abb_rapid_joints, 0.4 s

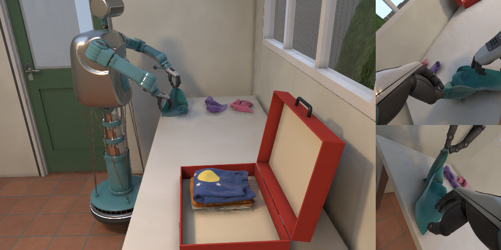R joints 60 -2 -110 89 13 -70 91, 347 121 48, 4 1 -100, 90 43 4, 38, tips 15 20 124, 21 74 125, 4 73 125. L joints 50 72 -71 124 44 -46 37, 408 262 168, 0 0 -100, -90 44 0, 0, tips 16 -41 123, 21 -57 125, 5 -55 124. Torso joints 389. Base. Camera 546 -1886 749, -2 92 -38, 100 1 -5
T_ROB_R: MoveAbsJ [59.6,-2.3,-110.4,89.2,13.1,-70.4,90.7], vmax, fine, tool0;
T_ROB_R: g_MoveTo 38.3;
T_ROB_R: Set_thumb [14.9,20.3,124.1];
T_ROB_R: Set_index [21.1,73.7,125.0];
T_ROB_R: Set_middle [4.3,73.5,125.0];
T_ROB_L: MoveAbsJ [49.8,72.2,-71.3,124.3,44.0,-46.0,37.0], vmax, fine, tool0;
T_ROB_L: g_MoveTo 0.3;
T_ROB_L: Set_thumb [16.0,-40.5,122.6];
T_ROB_L: Set_index [20.7,-56.7,124.9];
T_ROB_L: Set_middle [4.8,-55.1,123.6];
Set_torso [388.8];
Set_base [0.0,0.0,0.0];

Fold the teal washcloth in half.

T_ROB_R: MoveAbsJ [50.7,-1.7,-105.7,82.9,5.1,-67.0,86.2], vmax, fine, tool0;
T_ROB_R: g_MoveTo 41.1;
T_ROB_R: Set_thumb [15.0,18.6,124.1];
T_ROB_R: Set_index [20.6,75.2,125.0];
T_ROB_R: Set_middle [4.4,75.2,125.0];
T_ROB_L: MoveAbsJ [49.8,72.3,-71.3,124.3,44.0,-46.0,37.0], vmax, fine, tool0;
T_ROB_L: g_MoveTo 0.0;
T_ROB_L: Set_thumb [17.0,-52.6,118.2];
T_ROB_L: Set_index [20.1,-46.0,120.9];
T_ROB_L: Set_middle [4.8,-52.6,122.5];
Set_base [0.0,0.1,0.0];
